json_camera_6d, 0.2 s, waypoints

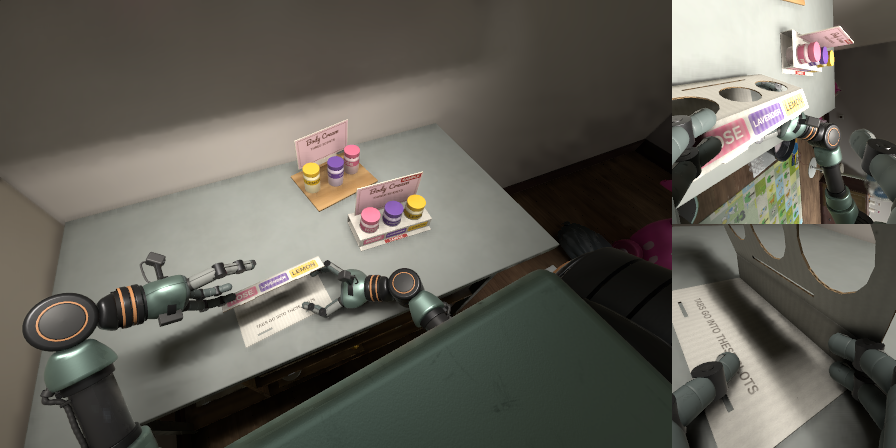R -62 159 708, -92 9 39, 12 -86 49, 67, tips 0 -42 145, 12 41 147, -12 42 147. L -187 106 535, 71 -9 70, 54 -56 -63, 98, tips 0 59 145, 12 -58 146, -12 -56 146. Base. Camera 1464, 0 -59 -81
{"right": {"position": [-0.062, 0.159, 0.708], "rotation": [-0.380, -0.495, -0.781, 0.123, -0.864, 0.488], "gripper": 0.067, "thumb": [0.000, -0.042, 0.145], "index": [0.012, 0.041, 0.147], "middle": [-0.012, 0.042, 0.147]}, "left": {"position": [-0.187, 0.106, 0.535], "rotation": [-0.448, -0.823, 0.349, 0.540, -0.561, -0.628], "gripper": 0.098, "thumb": [0.000, 0.059, 0.145], "index": [0.012, -0.058, 0.146], "middle": [-0.012, -0.056, 0.146]}, "base": [0.000, 0.000, 0.000]}

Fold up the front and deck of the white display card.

{"right": {"position": [-0.061, 0.166, 0.718], "rotation": [-0.405, -0.484, -0.776, 0.130, -0.870, 0.475], "gripper": 0.072, "thumb": [0.000, -0.046, 0.146], "index": [0.012, 0.043, 0.147], "middle": [-0.012, 0.043, 0.147]}, "left": {"position": [-0.177, 0.136, 0.542], "rotation": [-0.449, -0.822, 0.350, 0.538, -0.562, -0.628], "gripper": 0.100, "thumb": [0.000, 0.059, 0.146], "index": [0.012, -0.058, 0.146], "middle": [-0.012, -0.060, 0.147]}, "base": [0.000, 0.000, 0.000]}
